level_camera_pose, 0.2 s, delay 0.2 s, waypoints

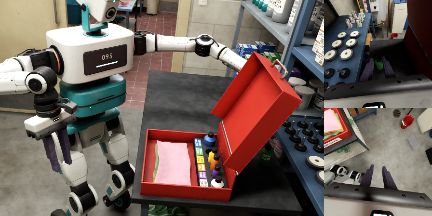R -243 603 655, 14 98 -10, -57 0 -82, 32. L 482 652 946, 7 65 -75, -100 0 -10, 31. Base. Camera 780, 4 51 86, 100 -9 0
R439651414514598490443500418032 L621663486507565425400500490031 B500500500

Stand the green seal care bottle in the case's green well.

L621664485507565425400500490036
